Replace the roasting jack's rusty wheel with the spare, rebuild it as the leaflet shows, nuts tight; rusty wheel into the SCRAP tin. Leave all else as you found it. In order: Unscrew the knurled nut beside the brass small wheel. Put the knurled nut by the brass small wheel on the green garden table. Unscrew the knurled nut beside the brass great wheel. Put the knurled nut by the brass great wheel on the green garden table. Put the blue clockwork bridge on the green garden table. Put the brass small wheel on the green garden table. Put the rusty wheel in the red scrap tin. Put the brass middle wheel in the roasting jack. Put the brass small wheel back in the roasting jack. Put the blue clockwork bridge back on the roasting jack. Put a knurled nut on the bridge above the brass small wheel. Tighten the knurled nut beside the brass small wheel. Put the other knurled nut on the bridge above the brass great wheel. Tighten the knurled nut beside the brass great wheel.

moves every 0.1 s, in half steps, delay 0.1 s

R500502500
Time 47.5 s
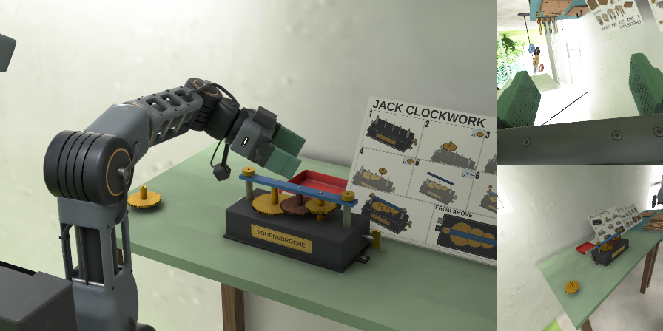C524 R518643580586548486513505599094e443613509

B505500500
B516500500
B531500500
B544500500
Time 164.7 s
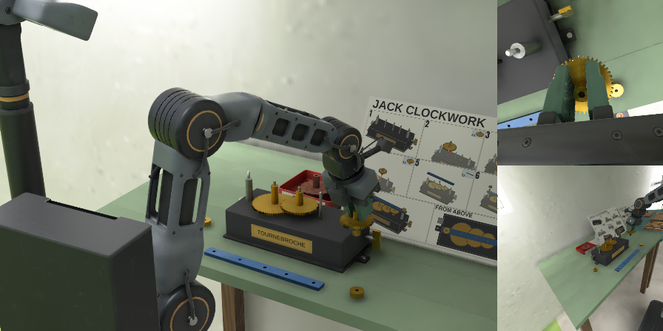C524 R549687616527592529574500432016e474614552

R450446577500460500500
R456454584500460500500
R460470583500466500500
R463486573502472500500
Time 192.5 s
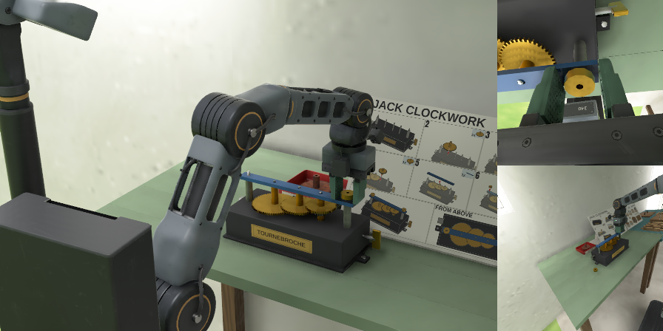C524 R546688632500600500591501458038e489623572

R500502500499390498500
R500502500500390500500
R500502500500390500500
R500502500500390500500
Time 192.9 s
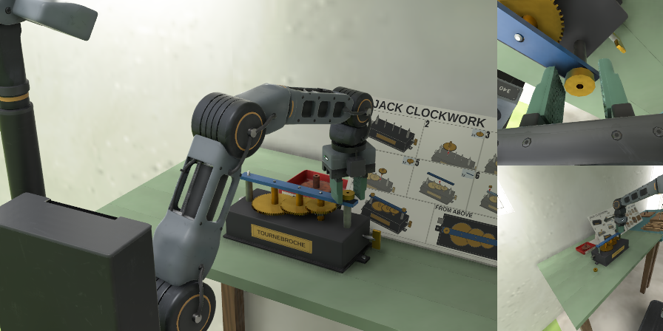C524 R546688632500600500592500539038e490623572

R500502500499390498500
R500502500499388498500
R500502500500388500500
R500502500500390500500
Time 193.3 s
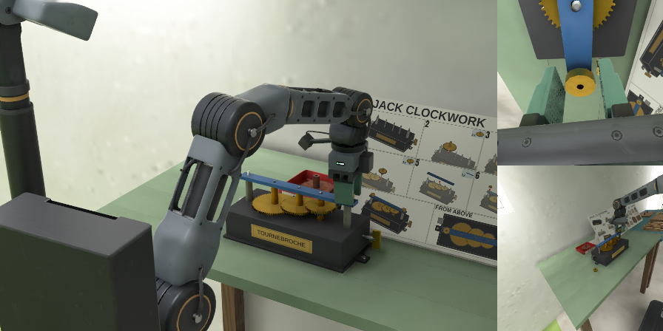C524 R546688632500600500533500595038e489623572

R500502500500392500462
R500500500500402500500
R500502500500420498500
R500502500500452498500
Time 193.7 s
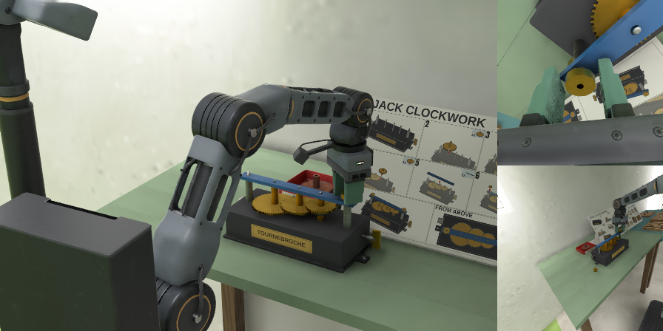C524 R546688632500600500458500591038e490623572

R500502500
hold
hold
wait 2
R500502498500546500500
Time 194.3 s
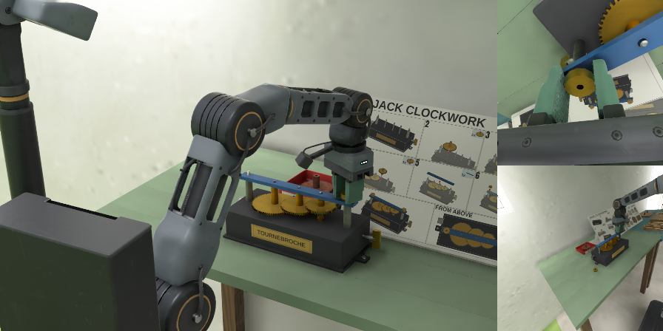C524 R546688632500600500446500584028e489623572

R500502498500592502500
R500502500500610502500
R500502500500612502500
R500502500500610500500
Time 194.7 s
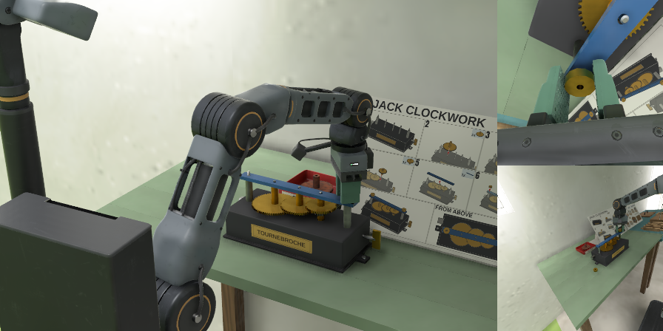C524 R546688632500600500498500600028e489623572

R500502500502610500500
R500502500502610500500
R500502500502610500500
R500502498502612500500
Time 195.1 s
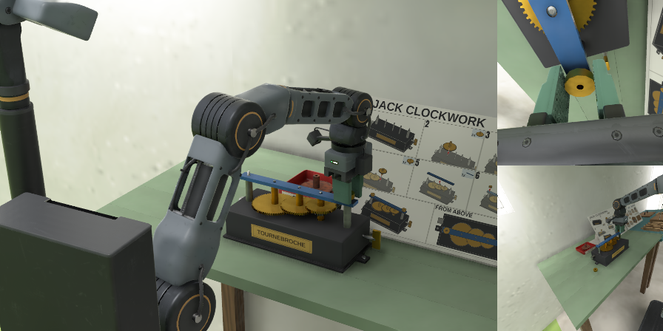C524 R546689632500600500573500569028e489623572

R500502498502612500500
R500502498502610500500
R500502500502610500500
R500502500500610502500
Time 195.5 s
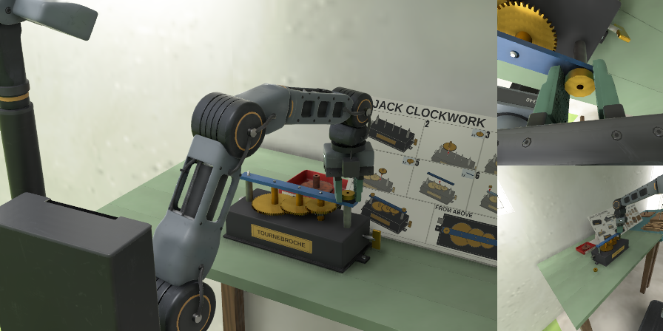C524 R546689632500600500600500492028e489623572

R500502500501610502500
R500502500502610500500
R500502498502612500500
R500502498501612502500
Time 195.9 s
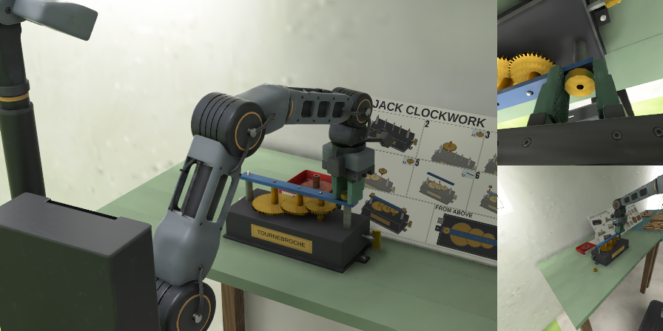C524 R546689632500600500561500421028e489623572

R500502500501610502500
R500502500502610500500
R500502500502610500500
R500502500502610500500
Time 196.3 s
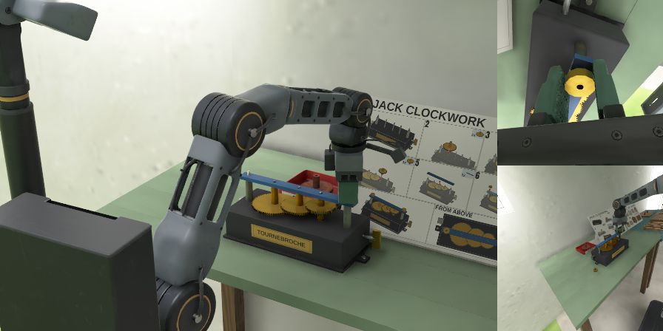C524 R546689632500600499482499402028e489623572

R500502498502612500500
R500502498502612500500
R500502498502610500500
R500502498502610500500
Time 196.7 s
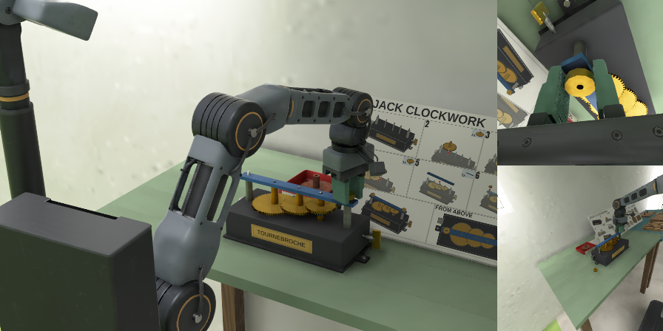C524 R546689632500600499415499448028e490623572

R500502498500604500510
R500502498500572500500
R500502498500532500500
R500502500500492500500
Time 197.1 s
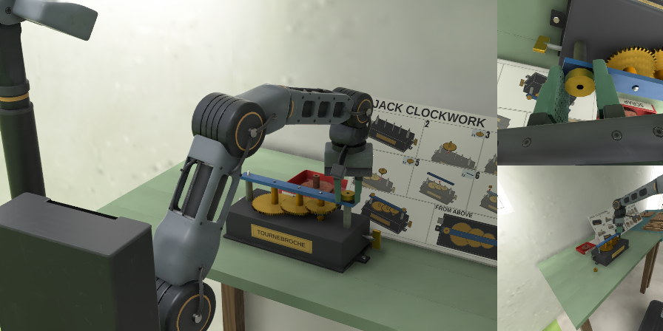C524 R546689632500600500401500516028e490623572

R500502500500462498500
R500502500500428498500
R500500500500402500500
R500502500500392500500
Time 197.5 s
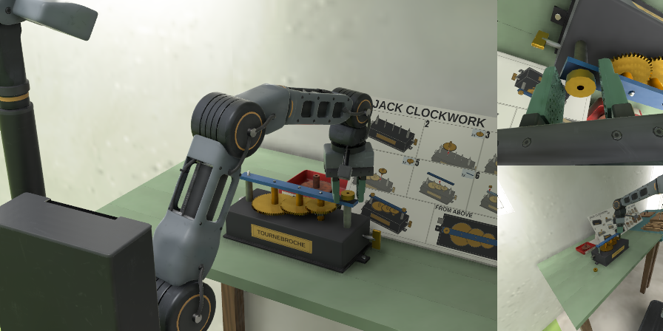C524 R546689632501600500400501490038e489623572

R500502500500390500500
R500502500498390500500
R502502500498390500500
R500502500500388500500
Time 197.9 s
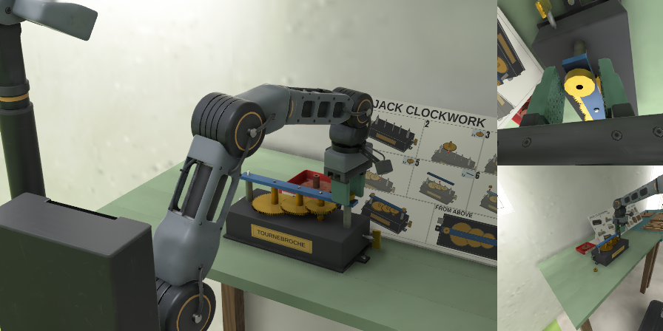C524 R546689632500600500440500420038e489623572

R500502500500388500500
R500502500500390498500
R500502500500390498500
R500502500500390500500
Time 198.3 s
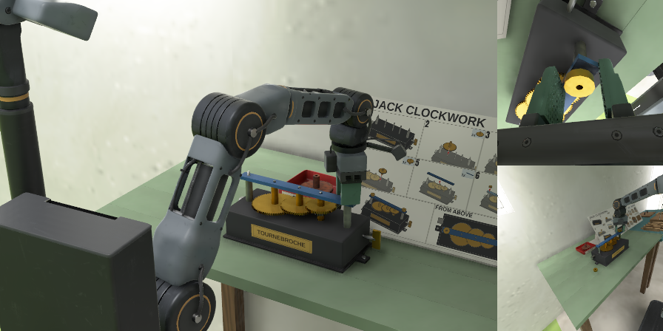C524 R546689632500600500519500402038e489623572

R500502500498390500500
R500502500498390500500
R500502500500390500500
R500502500500390500500
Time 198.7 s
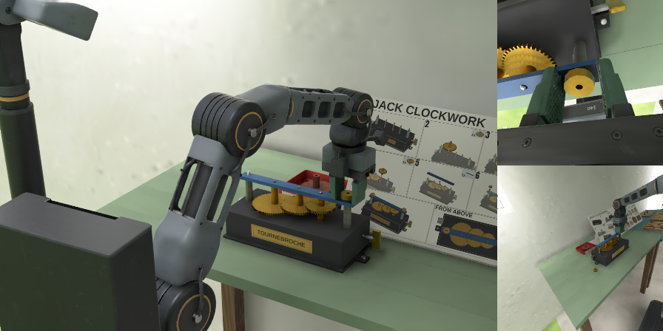C524 R546689632500600500586500448038e490623572

R500502500500390498500
R500500500500390498500
R500502500499388498500
R500502500498388500500
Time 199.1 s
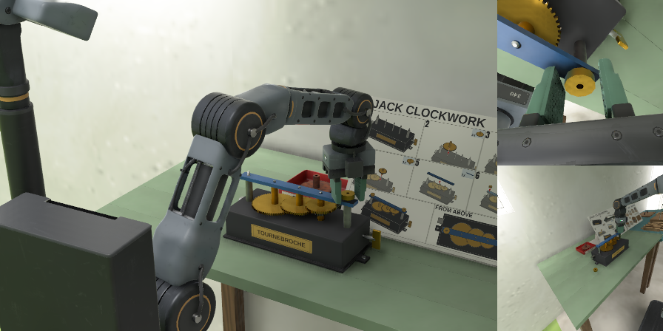C524 R546689632500600500596500529038e489623572

R500502500500390500500
R500502500500390500500
R500502500500390498500
R500502500500390498500
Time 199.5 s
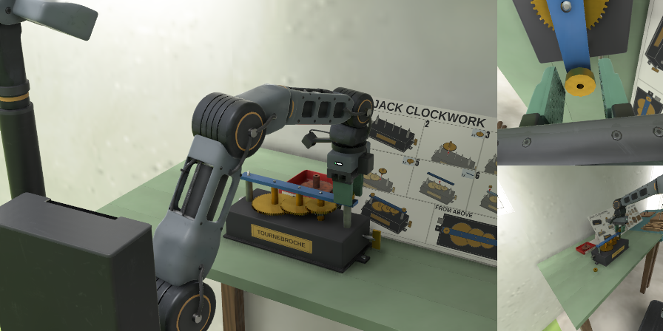C524 R546689632500600500543500590038e490623572

R500502500498392500462
R500502500498402500500
R500502500500418500500
R500502500500452500500
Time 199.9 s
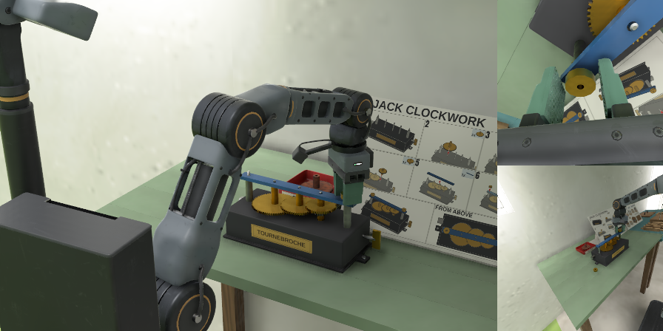C524 R546689632500600499465500594036e490623572

hold
hold
hold
hold
hold
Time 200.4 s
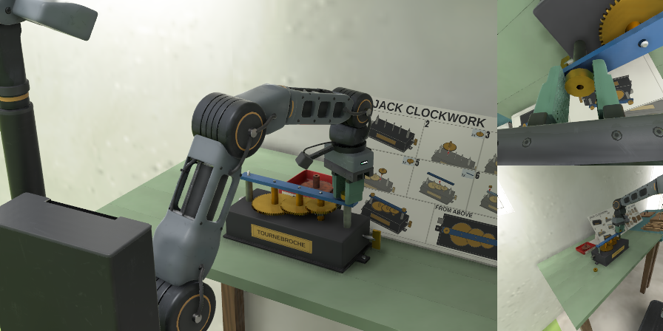C524 R546689632500600500446500584028e490623572

R500502498500546500500
R500502498500592500500
R500502498500610500500
R500502500502610500500
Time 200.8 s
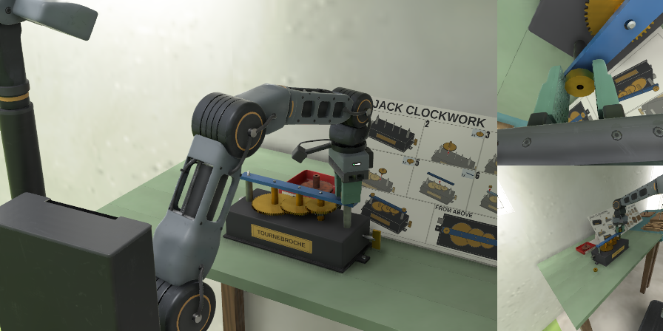C524 R546689632500600500487500599028e490623572

R500502500502610500500
R500502500502612500500
R500502500502612500500
R500502500502610500500
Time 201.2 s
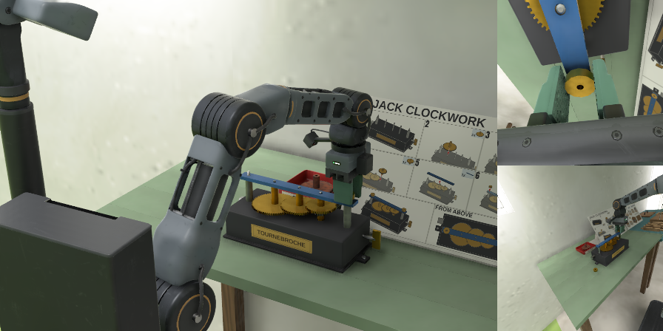C524 R546689632500600500566500576028e490623572

R500502498502610500500
R500502498502610500500
R500502498502610500500
R500502498500612500500
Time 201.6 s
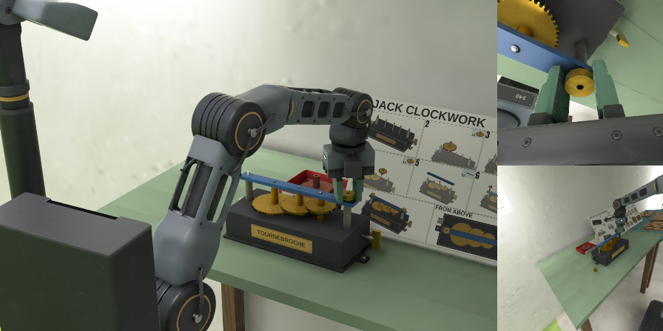C524 R546689632500600500600500503028e489623572

R500502498500612502500
R500502498500610502500
R500502500502610500500
R500502500502610500500
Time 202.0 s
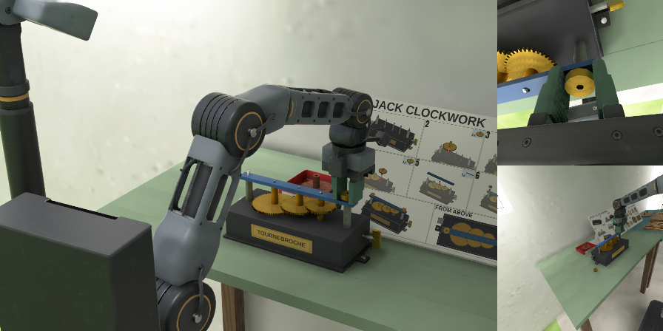C524 R546689632500600500569500427028e489623572

R500502500501610502500
R500502498501610502500
R500502498502610500500
R500502498502612500500
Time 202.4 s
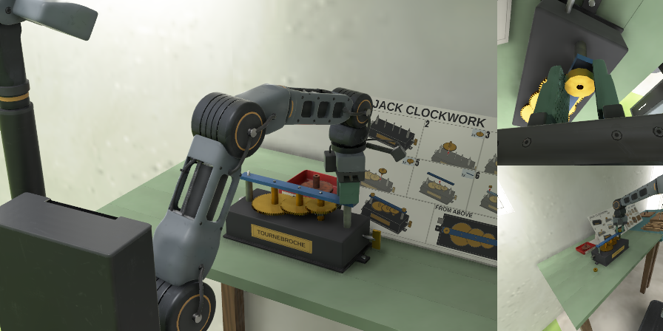C524 R546689632500600500492500400027e489623572

R500502500502612500500
R500502500502610500500
R500502500502610500500
R500502498502610500500
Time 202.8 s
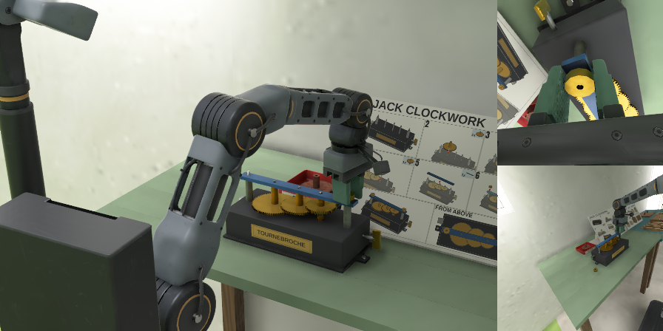C524 R546689632500600499421500439027e489623572

R500502498502610500500
R500502498502604500511
R500502498500572500500
R500502498500532500500
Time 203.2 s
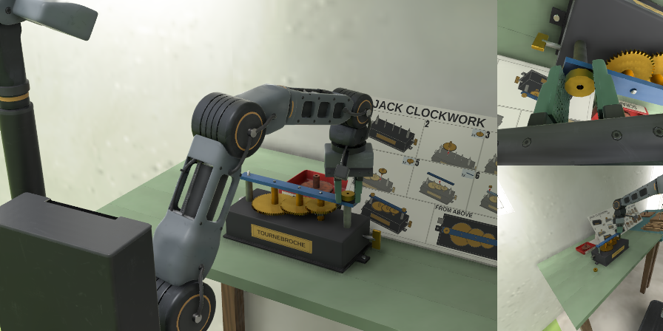C524 R546689632500600500401500512028e489623572

R500502500500494500500
R500502500500462500500
R500502500500428500500
R500502500500402498500
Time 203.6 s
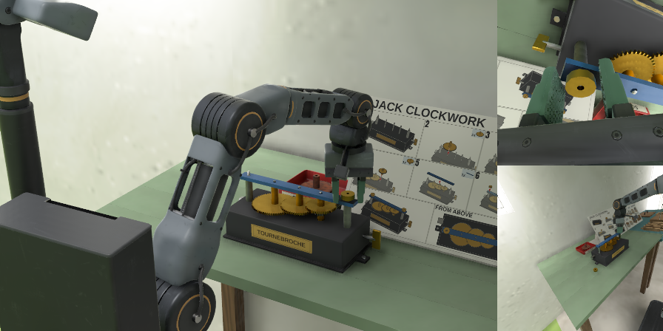C524 R546689632500600500400500499038e490623572

R500502500500392498500
R500500500498390500500
R500502500498390500500
R500502502500390500500
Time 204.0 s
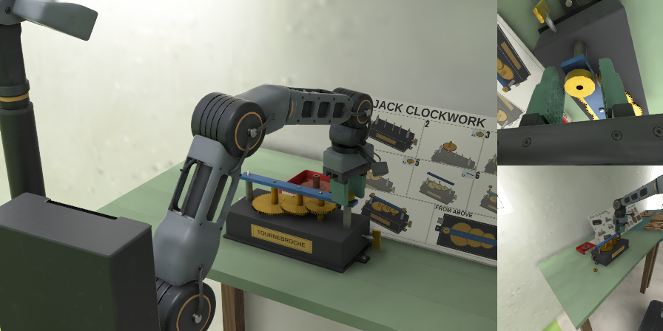C524 R546689632500600500432500427038e489623572

R500502500500388500500
R502502500500388500500
R500502500500390498500
R500502500499390498500
